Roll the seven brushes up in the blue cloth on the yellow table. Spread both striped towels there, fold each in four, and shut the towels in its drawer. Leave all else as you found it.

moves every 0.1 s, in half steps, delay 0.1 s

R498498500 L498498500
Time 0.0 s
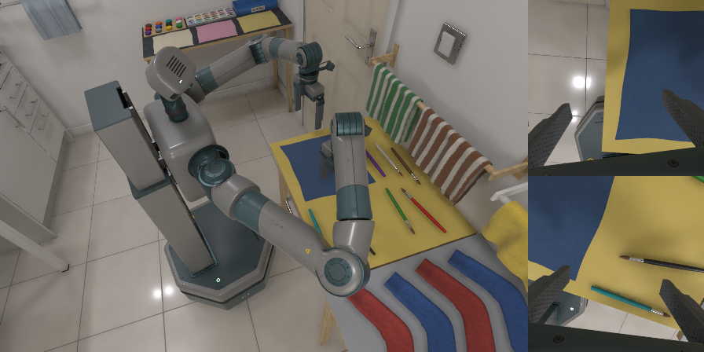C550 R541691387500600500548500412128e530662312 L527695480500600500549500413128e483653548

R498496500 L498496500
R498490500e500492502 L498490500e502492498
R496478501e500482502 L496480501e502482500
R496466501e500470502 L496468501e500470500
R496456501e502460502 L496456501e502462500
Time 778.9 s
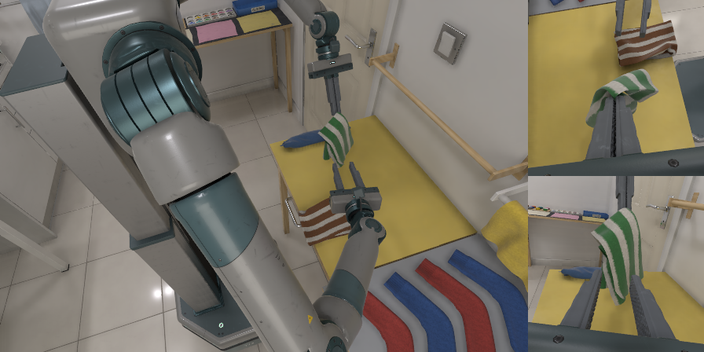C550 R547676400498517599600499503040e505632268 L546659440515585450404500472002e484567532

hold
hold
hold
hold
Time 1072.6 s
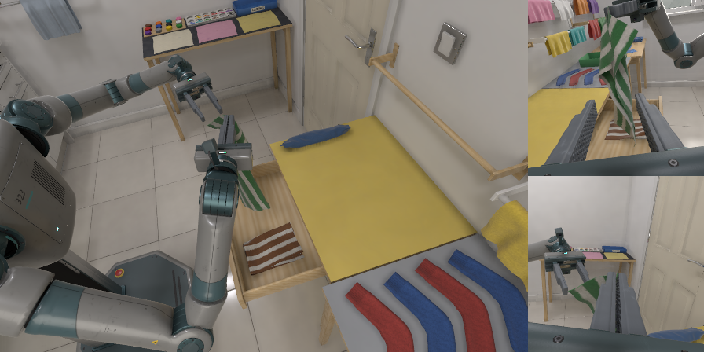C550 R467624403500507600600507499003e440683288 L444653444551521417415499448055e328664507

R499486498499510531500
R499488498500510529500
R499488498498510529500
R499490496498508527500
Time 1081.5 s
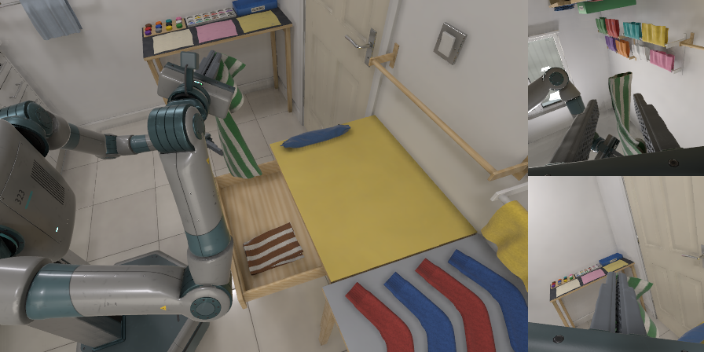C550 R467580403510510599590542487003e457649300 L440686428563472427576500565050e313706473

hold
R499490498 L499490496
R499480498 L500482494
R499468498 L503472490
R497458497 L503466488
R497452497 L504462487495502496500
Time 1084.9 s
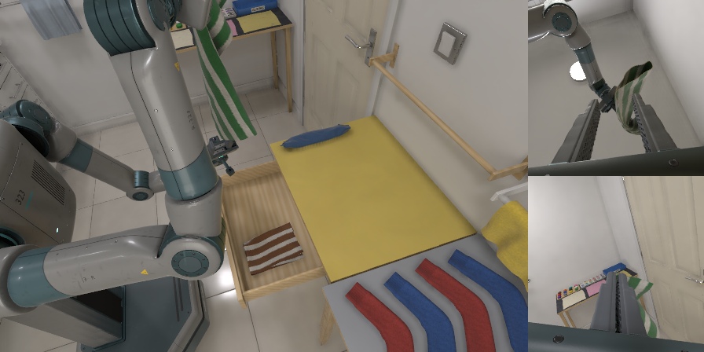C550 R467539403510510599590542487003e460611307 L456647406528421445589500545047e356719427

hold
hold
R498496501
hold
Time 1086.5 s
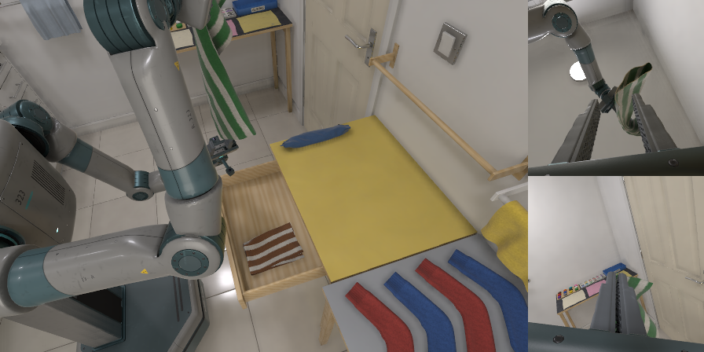C550 R467539403510511599590542487003e460611307 L456646406528421445589500545047e356719427

L507474483
L510470482
L510468480
L511464478
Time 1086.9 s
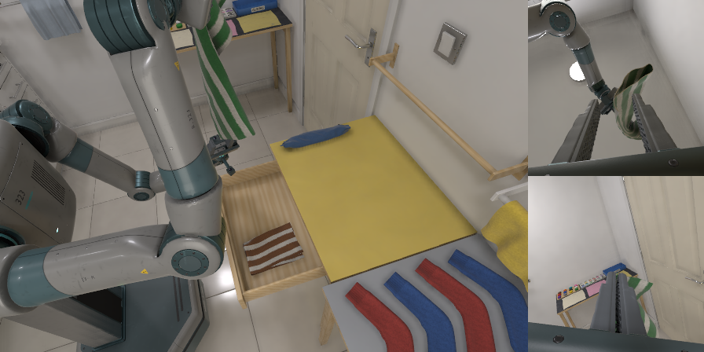C550 R467539403510510599590542487003e460611307 L458642403528421445589500545047e359718426

L513464477
L512464474
L513464477
L511466478
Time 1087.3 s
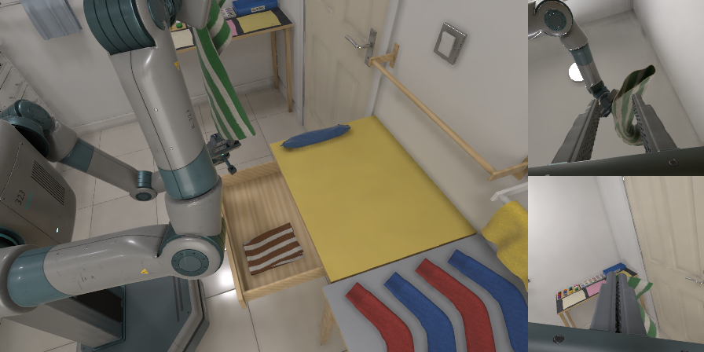C550 R467539403510510599590542487003e460611307 L460637400528421445589500545047e361717425

L510468480
L507472483
L506478485
hold
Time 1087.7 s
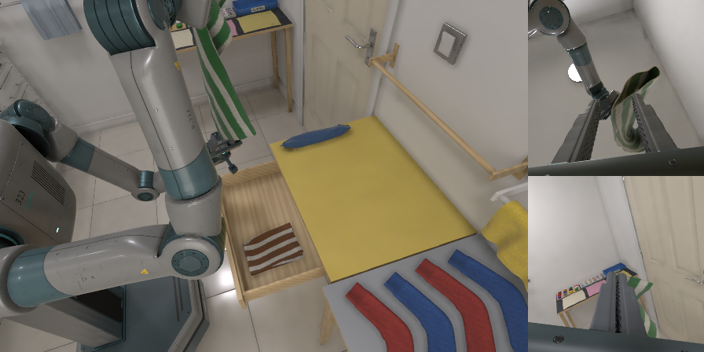C550 R467539403510510599590542487003e460611307 L462633397528421445589500545047e364716424

L502492494
hold
L498496499
hold
hold
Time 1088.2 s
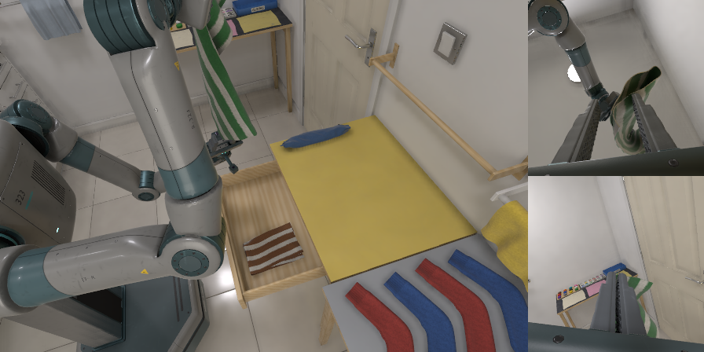C550 R467539403510510599590542487003e460611307 L463632396528421445589500545047e365716424

L498498499500500500490
hold
hold
hold
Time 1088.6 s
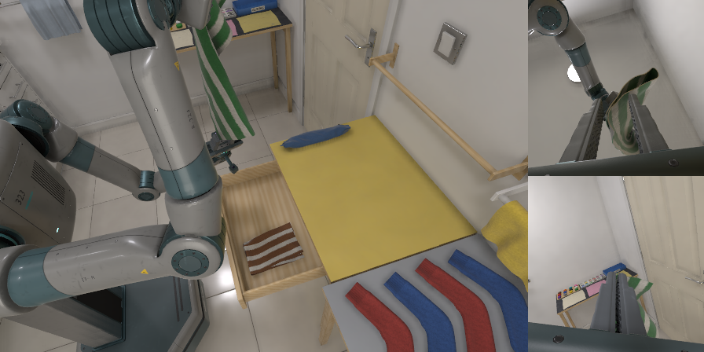C550 R467539403510510599590542487003e460611307 L463632396528421445589500545037e365716424

L496498501501500498491
hold
hold
L498498499500500500500
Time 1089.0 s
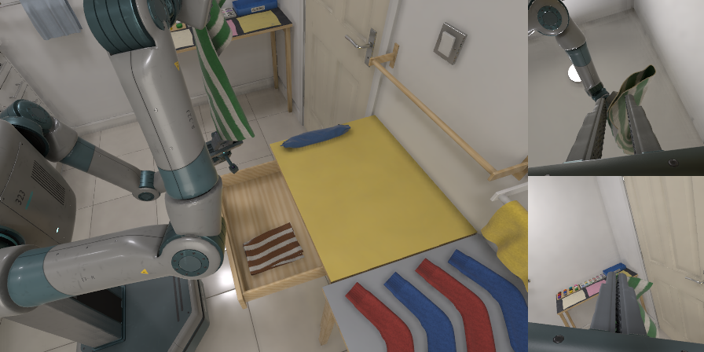C550 R467539403510510599590542487003e460611307 L462632396527421445589500545028e365716424

hold
L498498499500500500491
hold
hold
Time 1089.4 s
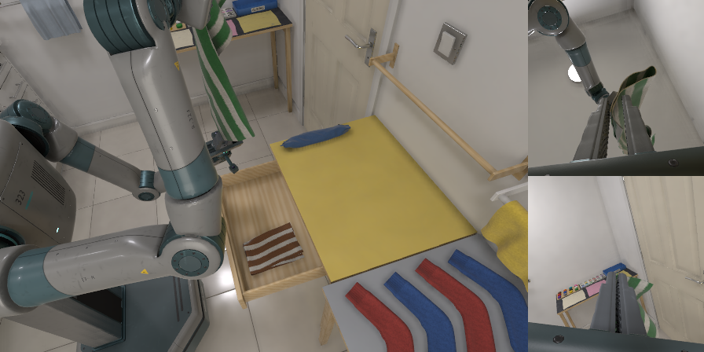C550 R467539403510510599590542487003e460611307 L463632396528421445589500545019e365716424

hold
L498498499500500500491
hold
hold
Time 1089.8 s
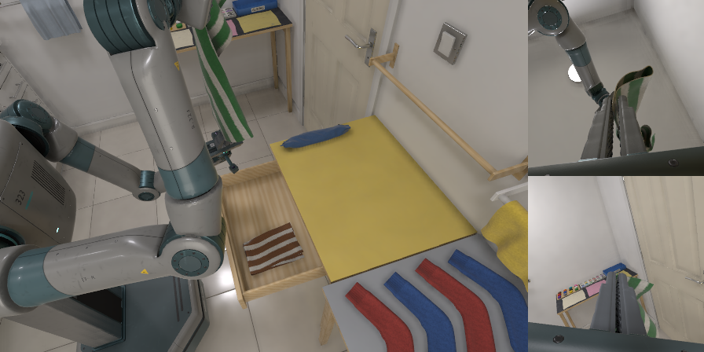C550 R467539403510510599590542487003e460611307 L463632396528421445589500545009e365716424

hold
L498498499500500500495
hold
hold
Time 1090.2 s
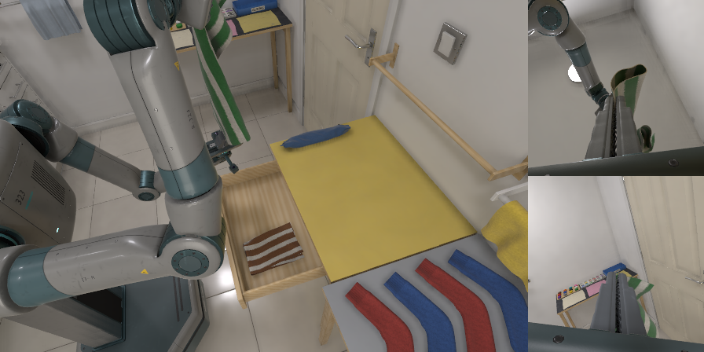C550 R467539403510510599590542487003e460611307 L463632396528421445589500545003e365716424

hold
hold
L496498501500500500490
hold
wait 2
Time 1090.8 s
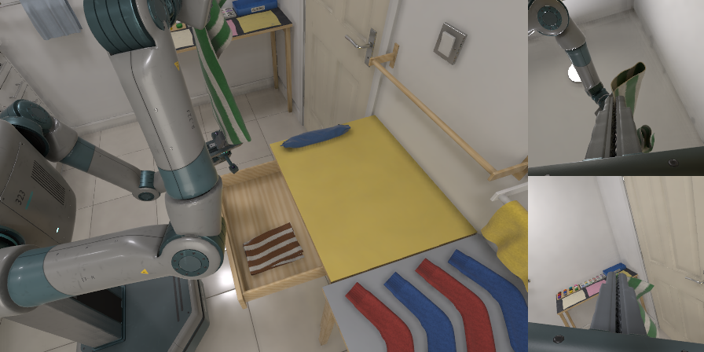C550 R467539403510510599590542487003e460611307 L463632396528421445589500545003e365716424

R500506492 L499494504507492496500
R505516485499498498500 L500492506515484490500
R509526478 L499490510521476485500
R510530474497496497500 L499490510524472484500
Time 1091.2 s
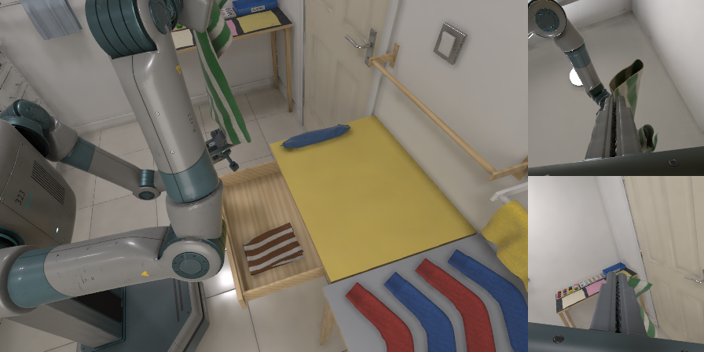C550 R468540402509511599590542487003e460611307 L463631397528423443587496549003e365715425

R511534470497496497500 L499490512525470485500
R512536468497496497500 L500490513526470483500
R514542467497496497500 L500488515528472483500
R514546467497496497500 L500488513528472481500
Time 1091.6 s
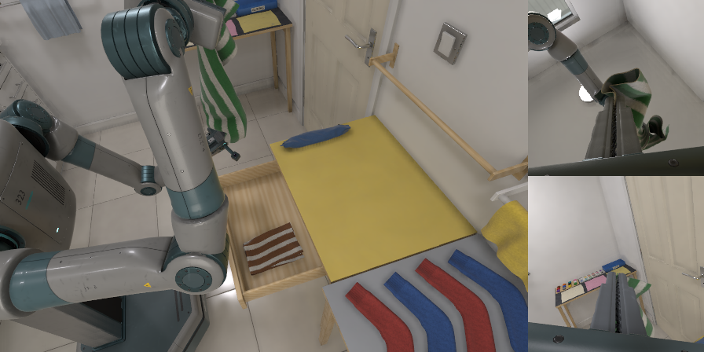C550 R470546397508512599591540488003e461616303 L463630399531429437577481560003e366714429

R514550467495496494500 L500488513529472479500
R515554465495496494500 L500490513529472479500
R515558465495496494500e499552477 L499488512530474477500
R517562463495494494500 L500488515530474477500
